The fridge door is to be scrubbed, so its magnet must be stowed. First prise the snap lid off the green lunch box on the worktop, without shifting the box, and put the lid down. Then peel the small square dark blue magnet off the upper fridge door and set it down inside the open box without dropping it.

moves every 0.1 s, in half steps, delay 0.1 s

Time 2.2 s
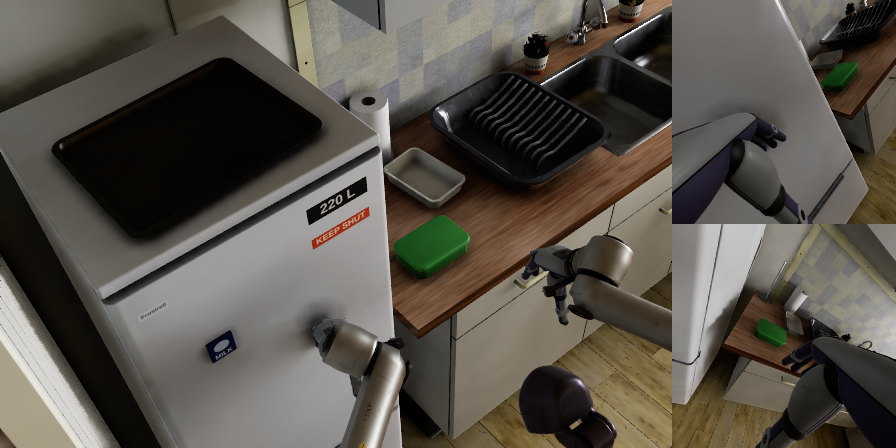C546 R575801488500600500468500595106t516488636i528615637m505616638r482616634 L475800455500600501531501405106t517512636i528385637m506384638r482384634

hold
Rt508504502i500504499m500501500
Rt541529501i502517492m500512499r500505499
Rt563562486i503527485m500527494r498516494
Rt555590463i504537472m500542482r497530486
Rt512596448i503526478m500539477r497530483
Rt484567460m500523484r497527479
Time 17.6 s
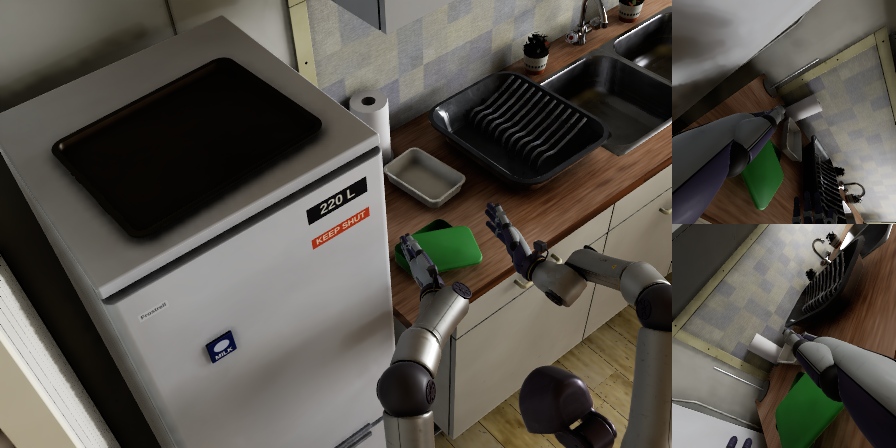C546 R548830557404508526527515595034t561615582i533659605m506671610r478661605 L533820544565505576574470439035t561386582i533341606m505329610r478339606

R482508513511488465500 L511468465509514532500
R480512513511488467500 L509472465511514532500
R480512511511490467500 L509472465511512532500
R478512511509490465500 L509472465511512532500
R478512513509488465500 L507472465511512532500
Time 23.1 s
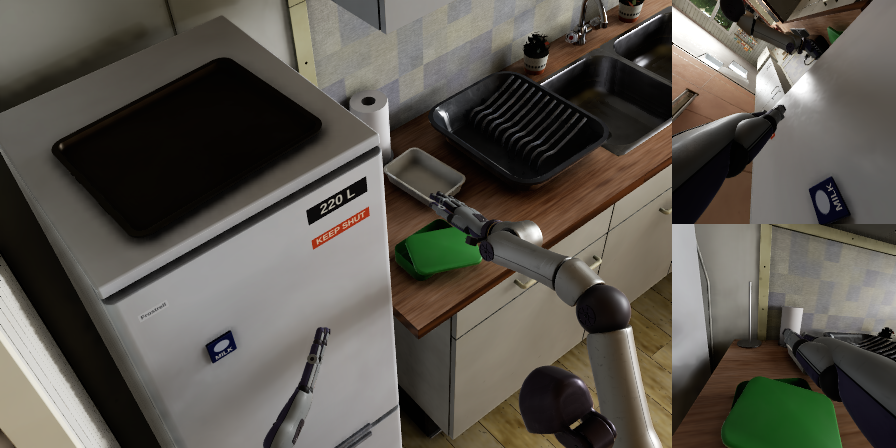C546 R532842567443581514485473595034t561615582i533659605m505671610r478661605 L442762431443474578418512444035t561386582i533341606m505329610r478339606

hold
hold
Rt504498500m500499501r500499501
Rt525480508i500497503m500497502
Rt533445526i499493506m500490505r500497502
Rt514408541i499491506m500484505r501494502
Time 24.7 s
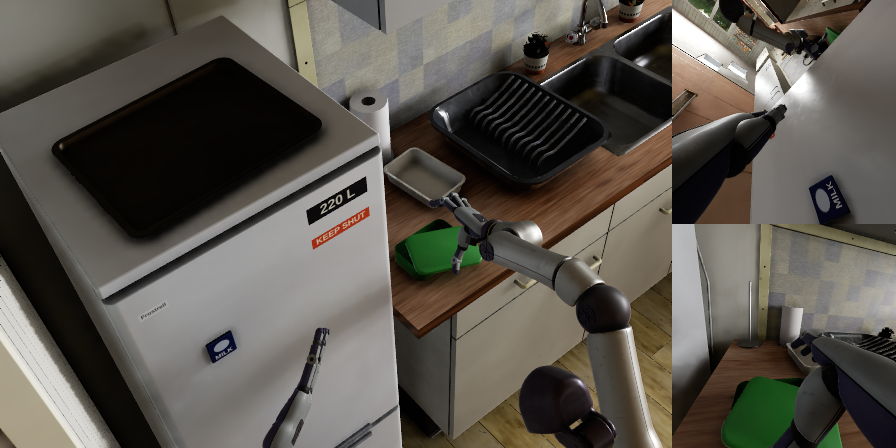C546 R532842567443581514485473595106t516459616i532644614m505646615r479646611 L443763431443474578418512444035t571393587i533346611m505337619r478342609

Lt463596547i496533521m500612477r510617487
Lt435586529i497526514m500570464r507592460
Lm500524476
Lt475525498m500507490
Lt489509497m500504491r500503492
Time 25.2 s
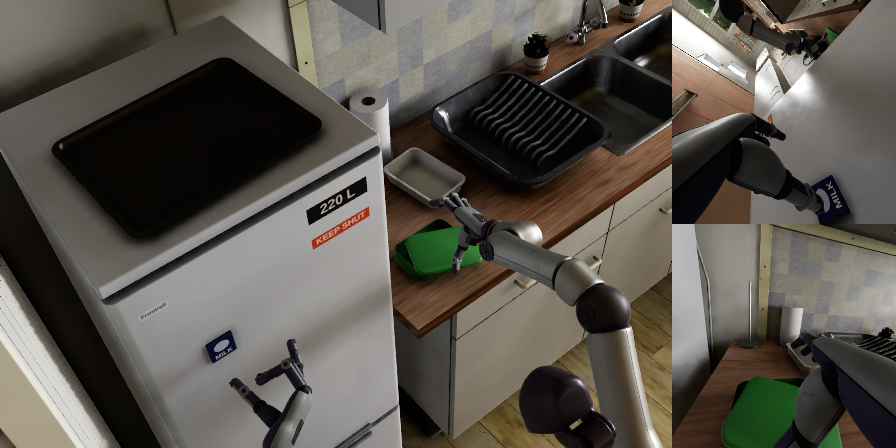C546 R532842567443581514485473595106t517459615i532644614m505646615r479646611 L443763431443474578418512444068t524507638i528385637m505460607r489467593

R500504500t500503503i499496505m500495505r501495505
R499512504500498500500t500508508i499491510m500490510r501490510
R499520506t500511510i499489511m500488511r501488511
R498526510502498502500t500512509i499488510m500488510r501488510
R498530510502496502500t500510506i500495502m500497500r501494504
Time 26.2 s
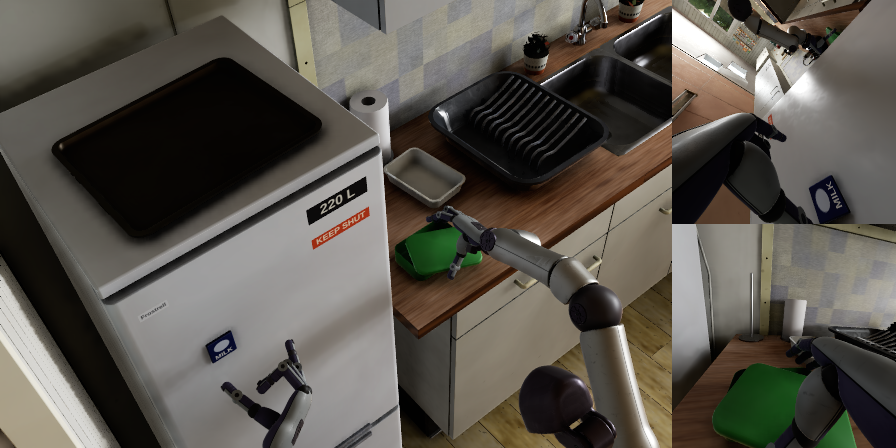C546 R531853569442580512482473595106t517472627i530629629m505630629r481629625 L443763431443474578418512444071t517512635i528386638m505463599r489469588

Rt500515506i499489504m500494502
Rt500500499i500499500m500500501
Rt500498499i500502499m500501500
Rt500497499i500501501m500498502r501495503
Rt500507505i499492506m500491506r501490507
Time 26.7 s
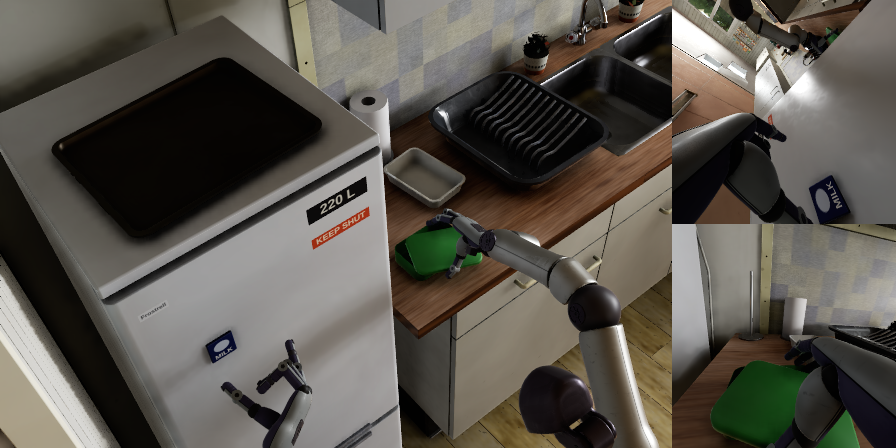C546 R531854570442580512483473595106t516475628i530627630m505628630r481629626 L443763431443474578418512444071t517512635i528386638m506463599r489469588

Rt500511507i499489507m500488507r501488507
Rt500511506i499489506m500489505r501489505
Rt500506503i499494503m500495502r501494502
Rt499506502i500499500m500500499r500499500
Rt499511503i500499500m500499500
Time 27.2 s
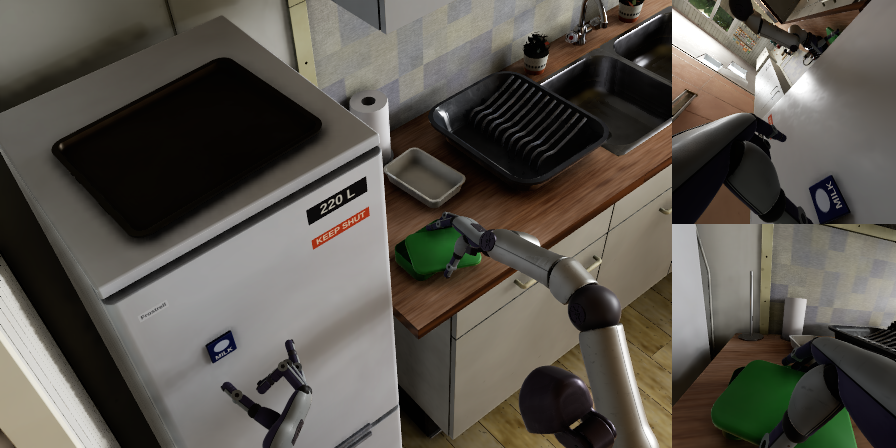C546 R531854570442580512483473595106t517482634i528614638m506618637r482618633 L443763431443474578418512444071t517512635i528386638m506463599r489469588

Rt499514504i500497501m500497500r500498500
Ri500496501m500495501
Rt498510503m500493501r500495501
hold
Rr500496501
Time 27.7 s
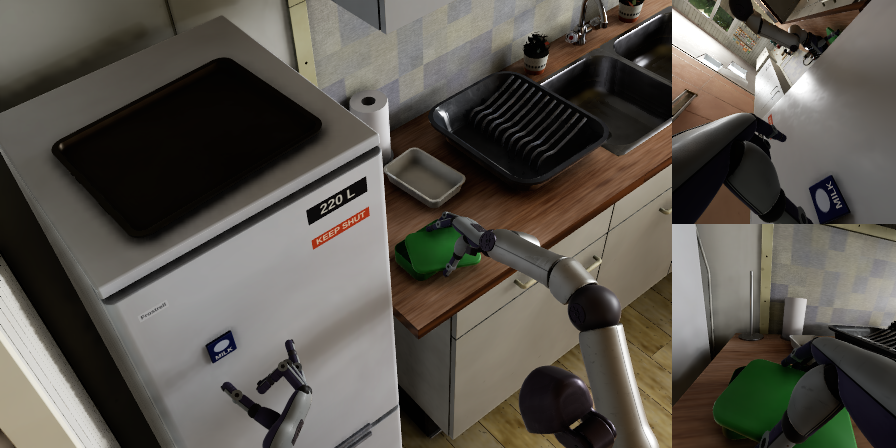C546 R531854570442580512483473595106t518485635i528612638m506619636r482620631 L443763431443474578418512444071t517512635i528386638m505463599r489469588

Rt497511503i500499500
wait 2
R500494498
R502488498498500500500
R510478502494502499500
R521472507492506499500t498510502i500498500m500494501
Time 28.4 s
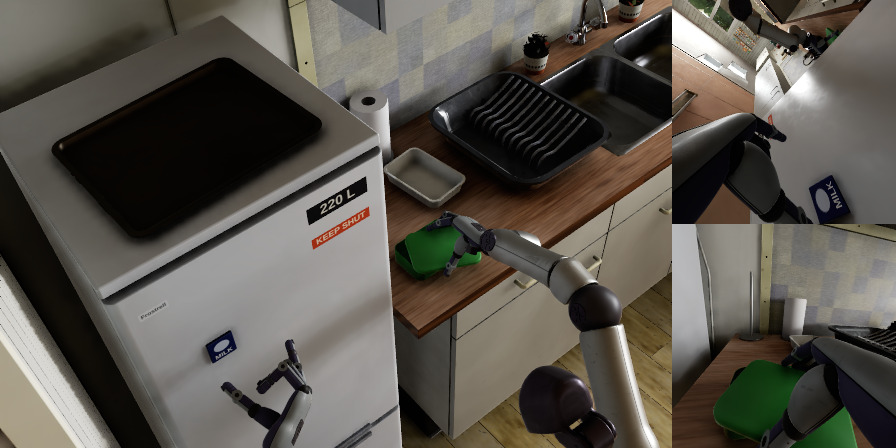C546 R532852569442580511483474595106t517485635i528612638m505619636r482621631 L443763431443474578418512444071t517512635i528386638m506463599r489469588

R542474519490516498500
R560480530486522498500
R571488535486526498500
R580492543488530496500
R582500545490532496500
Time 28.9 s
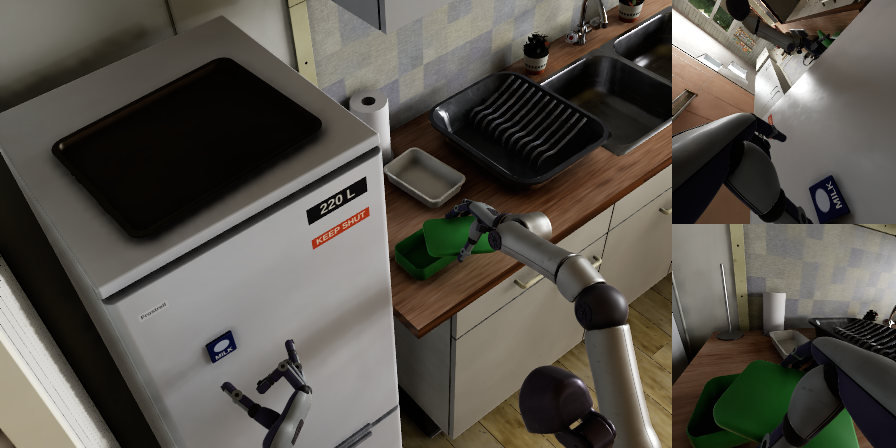C546 R546847576445583512499485599106t516487635i528610638m505619636r482621631 L443763431443474578418512444071t517512635i528386638m506463599r489469588

R582508547494532499500
R578514546498530500500t499506502i500501500m500496501r501497501
R574518546500528498500t499505502i500503500
R561526540500524498500t500504502m500497501r500498501
R544536531502518500500t500507502i500500501m500494501r501496501
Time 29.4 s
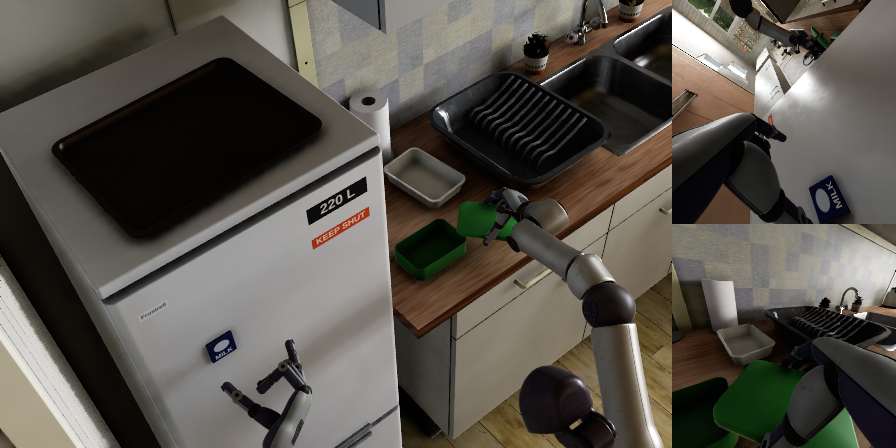C546 R567850589452584523526489596106t516485635i528613638m505619636r482621631 L443763431443474578418512444071t517512635i528386638m505463599r489469588

R525544520502510500500t499509503i500497501r501495502
R510548512t499511503i500495502m500492502
R501540506
R499532504r501494502
R498516502i501500500m500492501r501493502
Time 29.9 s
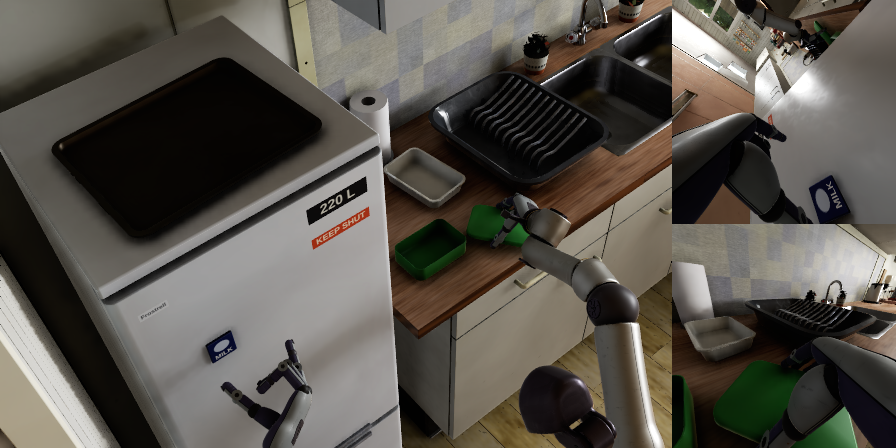C546 R572862593453584526532489594106t517486635i528609639m505619637r482621632 L443763431443474578418512444071t517512635i528386638m505463599r489469588

R500510500
hold
hold
Rt495510503
hold
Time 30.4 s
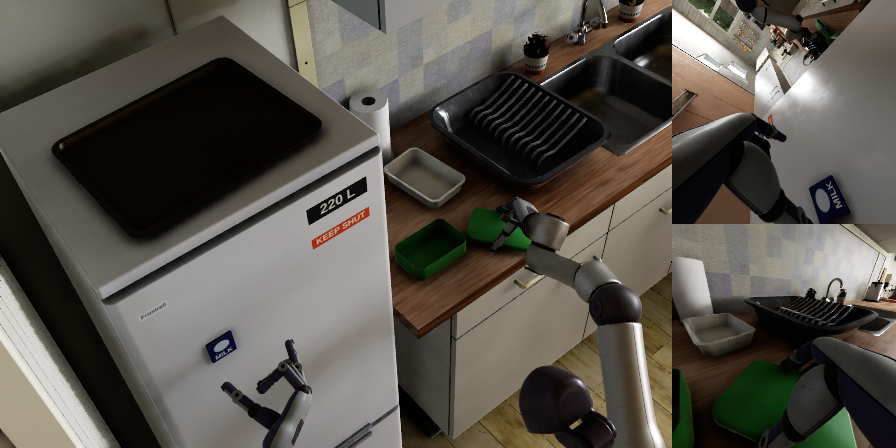C546 R571863593453584526532489594106t519486635i528610639m505619637r482620632 L443763431443474578418512444071t517512635i528386638m505463599r489469588

Rt496508502m500494501r501496501 Lt500492502i500502501
Rt500504501m500498500r500499500 L498500502t499487502i499508501
Rt501501500m500501500r500501500 L497500506t500484501i499511501
Rt501500500i500502500m500502499r500502499 L496498510500498500500i499511500
Rt501499499i500503499m500503498r500502499 L494498511t500491499i499509499
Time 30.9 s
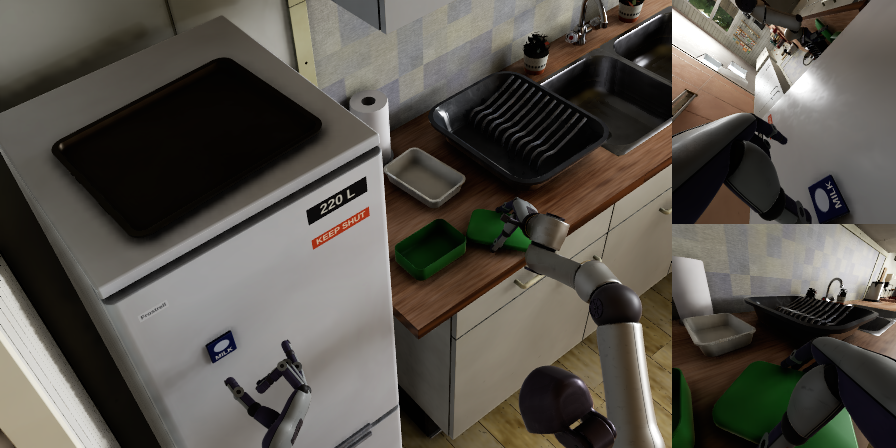C546 R571863593453584526532489594106t518484634i528610639m505619637r482621632 L442763431443474578418512444052t517498637i527395639m505463599r489469588

R500494502t500498499i500504499m500503498r500503498 L494498511t500490500i499509500
R500484500t499496497i501507497m500504498r500504497 L494500511498500502500t500493500i499511500
R503468494t498497498i501507496m500502499r500502499 L494498511t500495500i499510500
R506458485t498499499i501506497m500500499r500499501 L494498513500498502500t500495500i500505500m500501499
R516452474 L494498513t501475496i498521496m500502496r500501496
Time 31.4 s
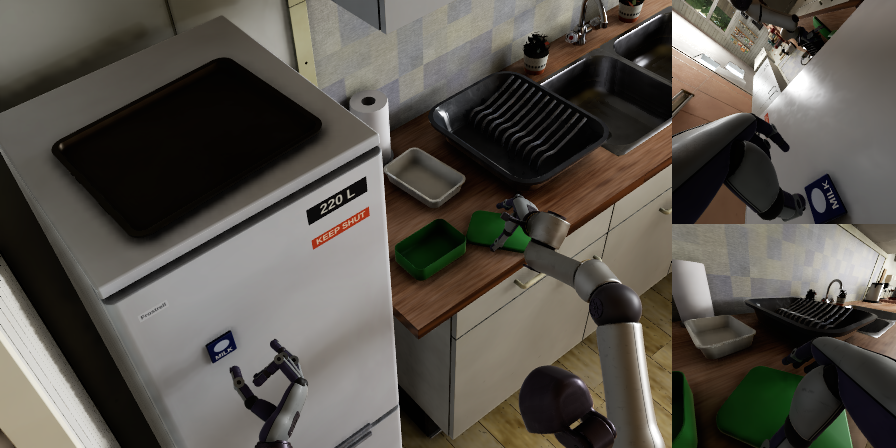C546 R572859592453584526532489594106t518481632i529618636m506624635r481625629 L440762435443474578418511443034t517487637i526411638m505463599r489469588

R528452466500502500500i500502498m500499500r500498501 L496498514t500498500i500504500m500501500r500501500
R541452456500504500500 L496498512t499505500i500497500m500499501r500500501
R552454449498504500500 L494498511498498502500t499513501m500499502
R562456451498504500500 L494498513
R568460456500506498500 L494498513
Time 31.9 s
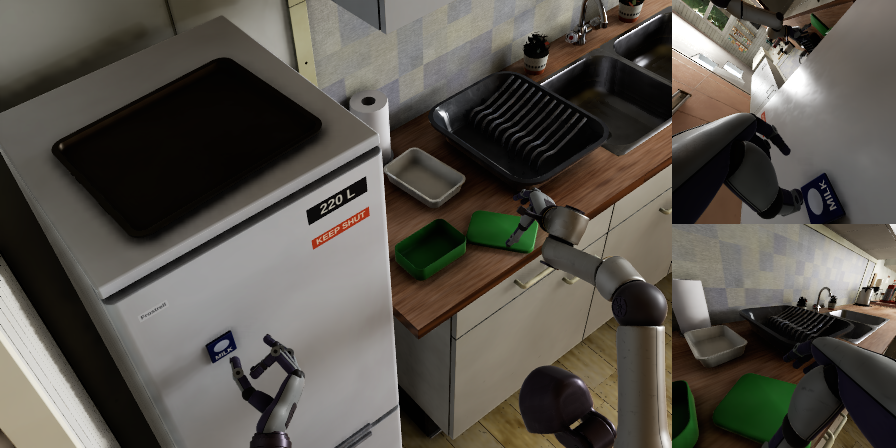C546 R582846582454584527535489593106t517481632i529621634m505623634r482622631 L439761438442474577419509442030t516484637i526413638m506464598r489470588

R575462461500508498500 L494498511
R576462465502510500500 L494498511500498502500
R577464473502512500500 L494500513
R576468479502512500500 L496500512
R561476485502510498500 L496500510
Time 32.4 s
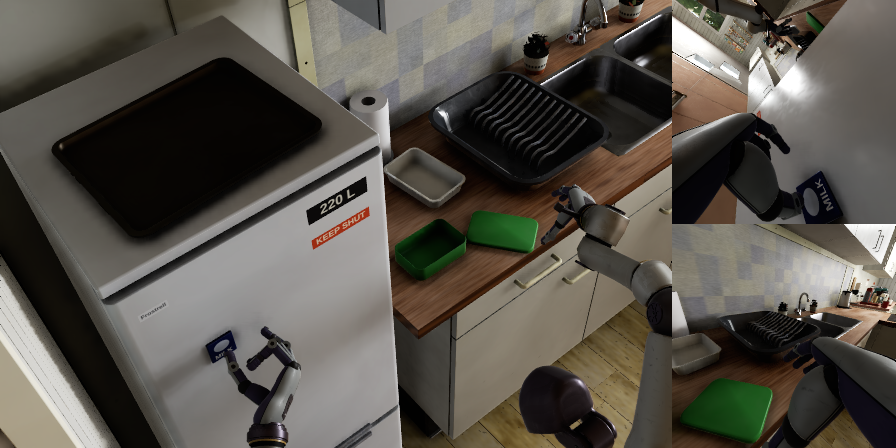C546 R603835573457584533543487589106t517481632i529621634m506623634r482622631 L437761441441474577419509441031t516486636i526412638m505464598r489470588

R542482490502506498500 L497498506
R519492497
R506498499
hold
hold
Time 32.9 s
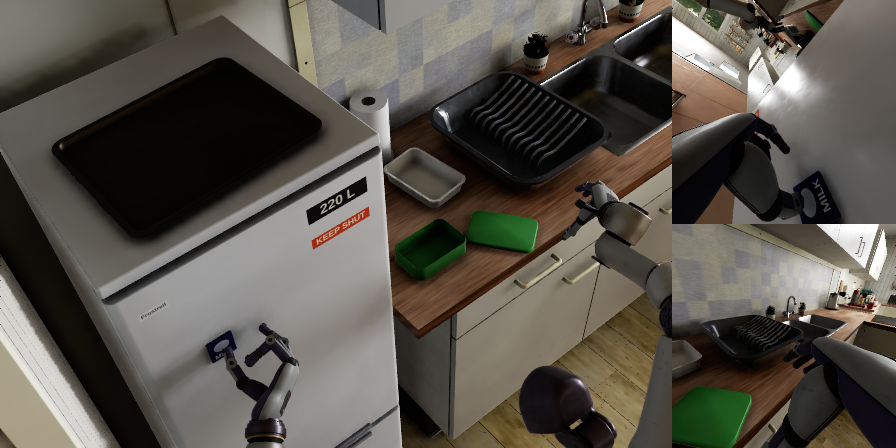C546 R611832572458584536546486588106t517481632i529621634m506623634r482622631 L437761442441474577419509441031t516486636i526412638m505464598r489470588

Lt500517500i498515500
Lt502524500i499511501
Lt502528497i498519497
Lt501525494i498520495
Lt500518493i498520494
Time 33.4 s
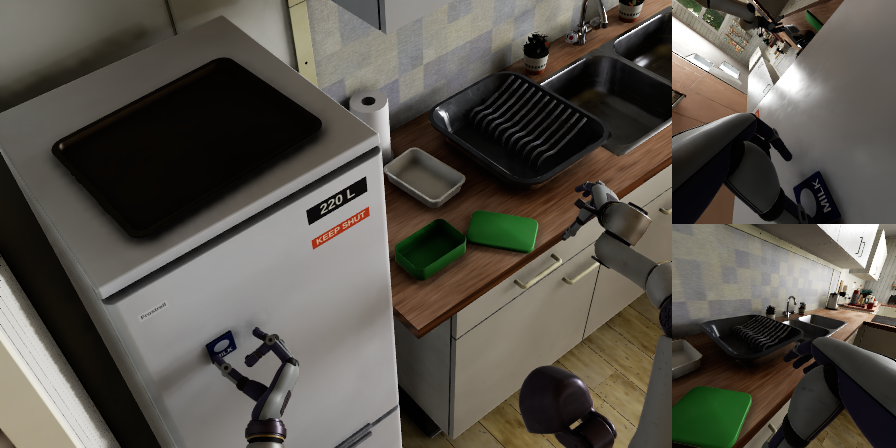C546 R611832572458584536546486588106t517481632i529621634m506623634r482622631 L437761442441474577419509441051t518515634i524433636m505464598r489470588

Li499517495
Li499513495
hold
hold
L500500502t502497502
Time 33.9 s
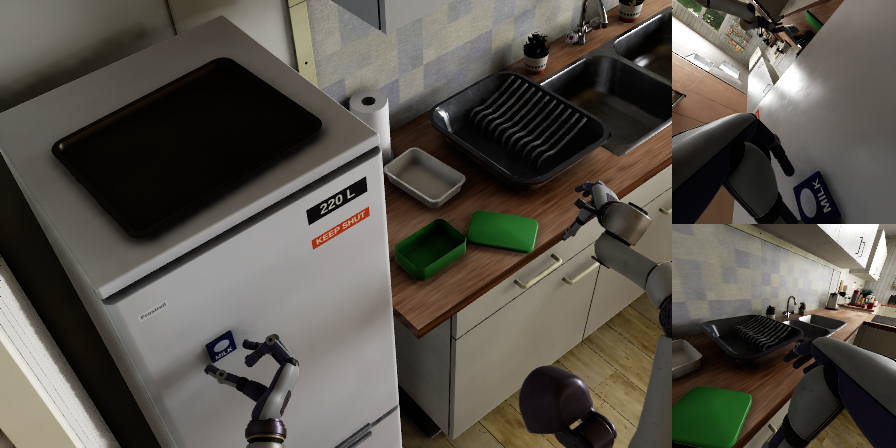C546 R611832572458584536546486588106t517481632i529621634m506623634r482622631 L437761442441474577419509441052t518526629i522453629m506464598r489470588

L497500506
L495500507t502499501
L495498509t500501500
L495498509t499502499
L493500509t498502499
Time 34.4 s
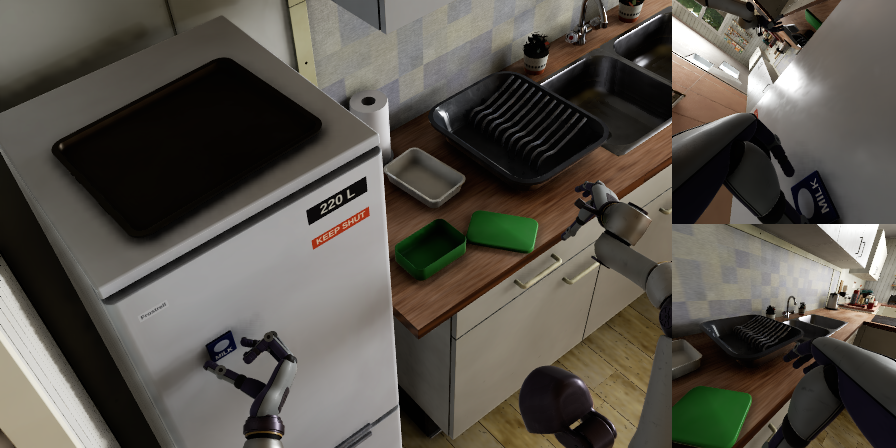C546 R611832572458584536546486588106t517481632i529621634m505623634r482622631 L435761444441474577419509441049t519524631i522453629m506464598r489470588

L493500509
L493500509
L495500509
L495500509
L493500509
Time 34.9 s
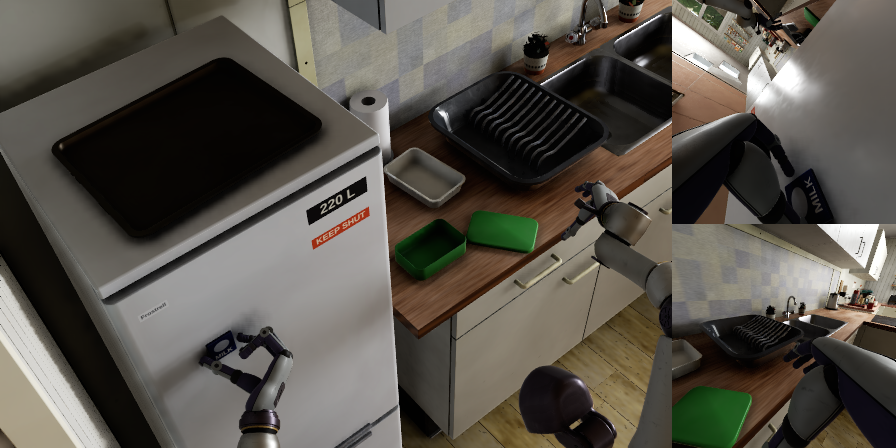C546 R611832572458584536546486588106t517481632i529621634m506623634r482622631 L434761447441474577419509441051t517526630i522454629m505464598r489470588

L493500509
L500500498
hold
hold
hold
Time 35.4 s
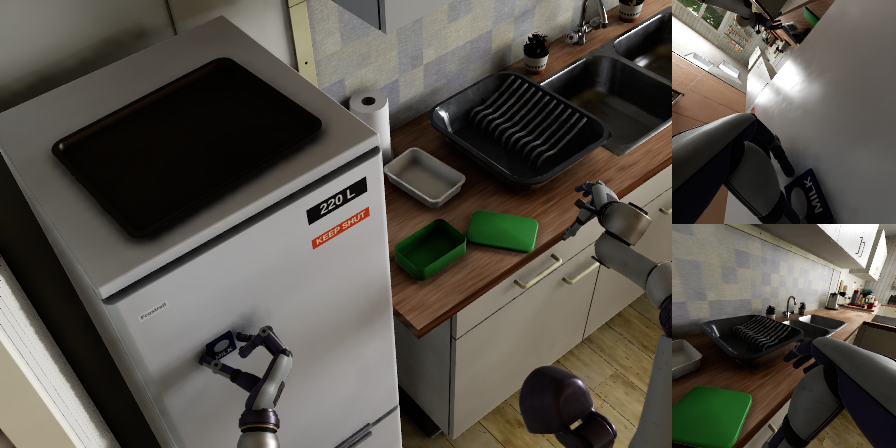C546 R611832572458584536546486588106t517481632i529621634m505623634r482622631 L434760447441474577419509441051t517526630i522454629m505464598r489470588

hold
hold
L496502497
L495502495
hold
L498500500
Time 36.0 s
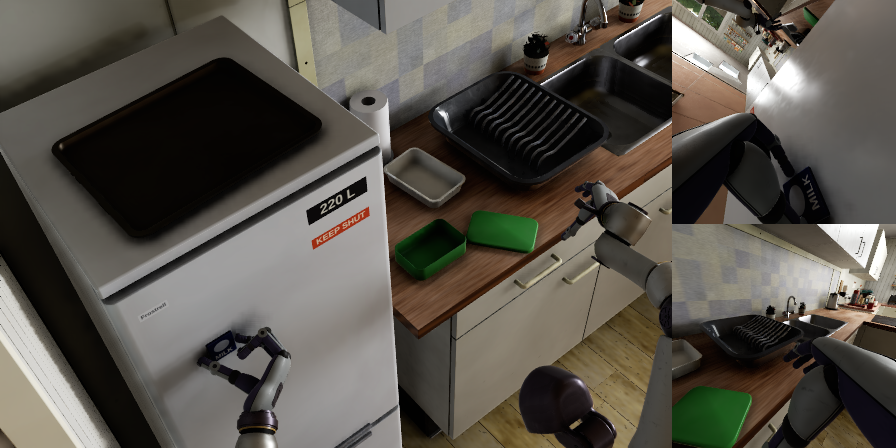C546 R611832572458584536546486588106t517481632i529621634m506623634r482622631 L433761446441474577419509441051t518526630i522454629m505464598r489470588

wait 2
Lt499491504
Lt498488504
Lt499489504
Lt499489503
Lt502490503
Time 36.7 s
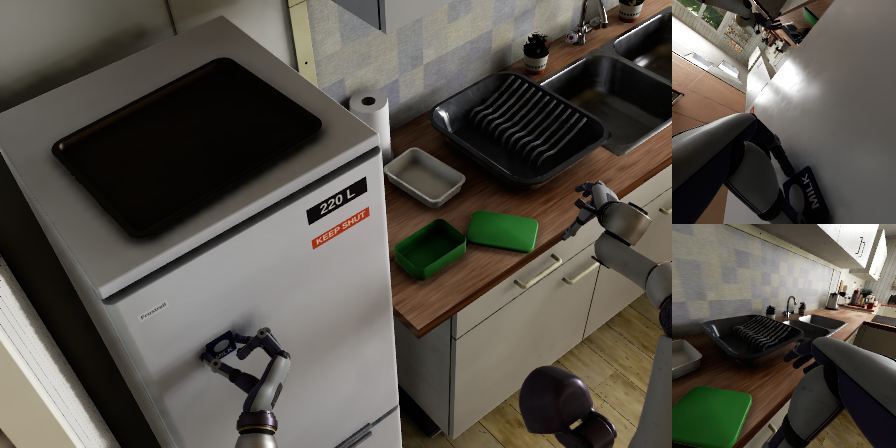C546 R611832572458584536546486588106t517481632i529621634m506623634r482622631 L433761446441474577420509441040t516515634i522453630m506464598r489470588

Lt501492503
hold
Lt504494502
Lt505494502
Lt505495502
hold
Lt503494502
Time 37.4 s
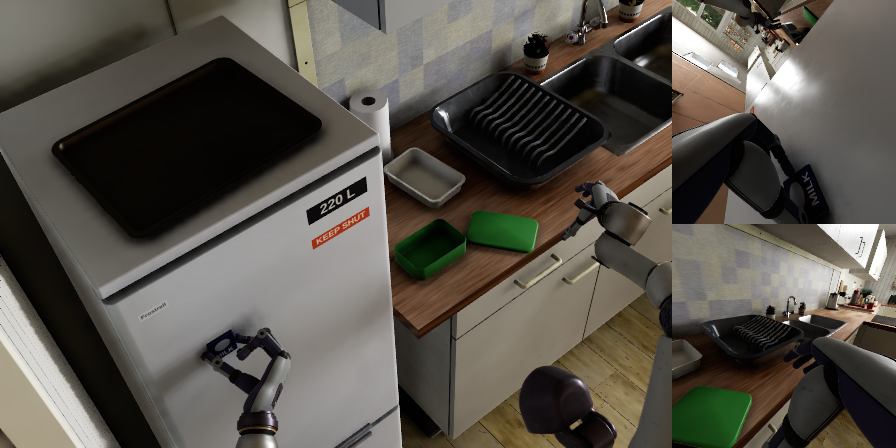C546 R611832572458584536546486588106t517481632i529621634m506623634r482622631 L433761446441474576420509441039t517514635i522452630m506464598r489470588

L499500504
L499500506500500500500
L501500506
L506502511500498500500
L510502514500498500500
L516502517500498500500t499493502
